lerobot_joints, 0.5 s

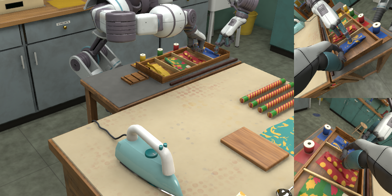R joints -34 133 74 135 87 -49 22, 514 -6 27, -4 -8 -100, 36 93 -9, 0, tips 44 96 117, 40 134 150, 7 49 80. L joints 135 52 -94 109 119 -76 -57, 644 155 47, 6 16 -99, 35 92 17, 0, tips 45 -96 117, 40 -136 149, 7 -50 80. Torso joints 277. Base. Camera 1221 -1619 808, -45 73 -51, 85 53 0
{"right_j1.pos": -34.2, "right_j2.pos": 133.4, "right_j3.pos": 74.1, "right_j4.pos": 135.4, "right_j5.pos": 87.0, "right_j6.pos": -49.4, "right_j7.pos": 22.3, "right_grip.pos": 0, "right_thumb_x.pos": 44.2, "right_thumb_y.pos": 95.7, "right_thumb_z.pos": 116.7, "right_index_x.pos": 39.8, "right_index_y.pos": 134.4, "right_index_z.pos": 150.4, "right_middle_x.pos": 7.2, "right_middle_y.pos": 49.5, "right_middle_z.pos": 80.5, "left_j1.pos": 135.3, "left_j2.pos": 52.0, "left_j3.pos": -94.0, "left_j4.pos": 108.7, "left_j5.pos": 118.9, "left_j6.pos": -75.8, "left_j7.pos": -56.8, "left_grip.pos": 0, "left_thumb_x.pos": 44.6, "left_thumb_y.pos": -95.7, "left_thumb_z.pos": 116.9, "left_index_x.pos": 40.4, "left_index_y.pos": -135.8, "left_index_z.pos": 149.4, "left_middle_x.pos": 7.5, "left_middle_y.pos": -49.9, "left_middle_z.pos": 79.9, "t1.pos": 277.2, "forward.pos": 0.0, "left.pos": 0.0, "turn_left.pos": 0.0}

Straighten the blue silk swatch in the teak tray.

{"right_j1.pos": -33.9, "right_j2.pos": 133.8, "right_j3.pos": 74.1, "right_j4.pos": 135.2, "right_j5.pos": 87.3, "right_j6.pos": -50.0, "right_j7.pos": 22.3, "right_grip.pos": 0, "right_thumb_x.pos": 44.1, "right_thumb_y.pos": 95.7, "right_thumb_z.pos": 116.6, "right_index_x.pos": 40.6, "right_index_y.pos": 136.3, "right_index_z.pos": 149.6, "right_middle_x.pos": 7.3, "right_middle_y.pos": 49.3, "right_middle_z.pos": 79.9, "left_j1.pos": 134.4, "left_j2.pos": 52.5, "left_j3.pos": -94.2, "left_j4.pos": 108.5, "left_j5.pos": 118.3, "left_j6.pos": -75.5, "left_j7.pos": -57.7, "left_grip.pos": 0, "left_thumb_x.pos": 44.6, "left_thumb_y.pos": -95.7, "left_thumb_z.pos": 117.7, "left_index_x.pos": 40.4, "left_index_y.pos": -135.6, "left_index_z.pos": 149.5, "left_middle_x.pos": 7.4, "left_middle_y.pos": -49.9, "left_middle_z.pos": 79.8, "t1.pos": 275.6, "forward.pos": 0.0, "left.pos": 0.1, "turn_left.pos": 0.0}
